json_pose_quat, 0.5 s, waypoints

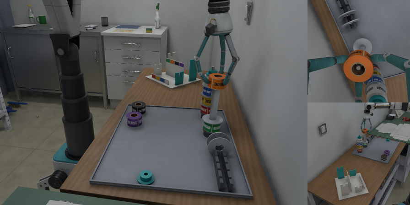R 696 -349 218, 11 3 -99, -64 77 -5, 51, tips 0 -31 199, 28 17 199, -28 16 199. Base. Camera 604 -1086 466, -14 90 -42, 99 16 1
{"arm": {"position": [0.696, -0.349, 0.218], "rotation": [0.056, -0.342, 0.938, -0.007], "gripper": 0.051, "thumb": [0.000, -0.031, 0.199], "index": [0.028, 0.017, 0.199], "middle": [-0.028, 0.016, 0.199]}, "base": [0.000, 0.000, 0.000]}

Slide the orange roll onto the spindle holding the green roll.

{"arm": {"position": [0.696, -0.349, 0.140], "rotation": [0.057, -0.342, 0.938, -0.007], "gripper": 0.037, "thumb": [0.000, -0.019, 0.196], "index": [0.012, 0.008, 0.195], "middle": [-0.012, 0.006, 0.194]}}
